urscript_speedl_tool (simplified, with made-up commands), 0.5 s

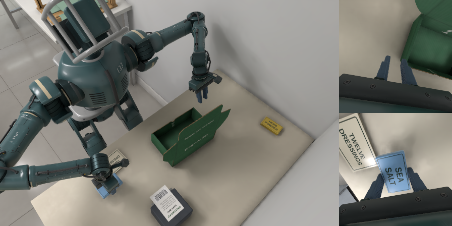R -217 990 329, -3 100 -1, 69 2 -73, 55. L 178 910 718, 18 96 -20, -74 0 -68, 26. Base. Camera 1046, 2 82 57, 100 -3 0

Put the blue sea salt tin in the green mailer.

right: speedl(in_tool([0.215, -0.015, -0.080, -0.03, -0.01, 0.04]), a=5)
right: rq_move(140)
left: speedl(in_tool([0.000, 0.000, 0.000, 0.00, 0.00, 0.00]), a=5)
left: rq_move(195)
set_base([0.000, 0.000, 0.000])
